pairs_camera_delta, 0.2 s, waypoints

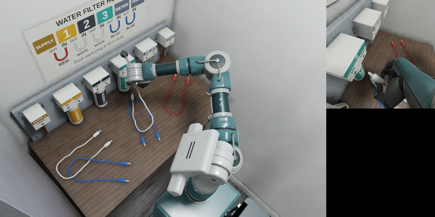R -150 -124 1221, -53 35 77, 69 -36 63, 3, tips 18 34 106, 19 58 108, 6 45 62, -10 44 55, -22 42 50. Base. Camera 1916, 9 -55 -83

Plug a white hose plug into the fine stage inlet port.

position x=+0 y=+0 z=+0 grip=-3 thumb thumb_x=+2 thumb_y=+8 thumb_z=-4 index index_x=+1 index_y=-9 index_z=-5 middle middle_x=+0 middle_y=+0 middle_z=+0 ring ring_x=-1 ring_y=+0 ring_z=+0 little little_x=+0 little_y=+0 little_z=+0
